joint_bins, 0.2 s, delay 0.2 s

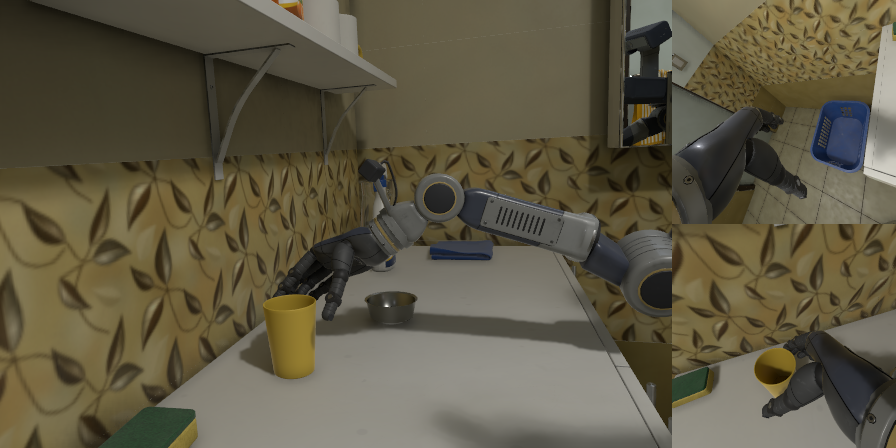R joints 61 42 -24 70 20 -53 55, 571 -619 97, 69 15 -71, 22 -97 0, 93, tips 15 -7 124, 21 101 125, 4 101 125, -12 102 122, -28 101 104. L joints -53 69 33 81 -49 -99 2, 551 -27 248, 0 0 -100, -100 0 0, 96, tips 15 12 123, 21 -106 124, 4 -106 125, -13 -107 122, -28 -104 102. Torso joints 585. Camera 831 -1 304, -45 -88 -15, -88 46 -6

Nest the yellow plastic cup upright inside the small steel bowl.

128 128 128 128 128 128 128 244 128 129 128 128 126 128 128 126 128 128 126 128 128 126 129 128 128 128 128 128 128 128 255 128 128 128 128 128 128 128 128 128 128 128 128 128 128 128 128
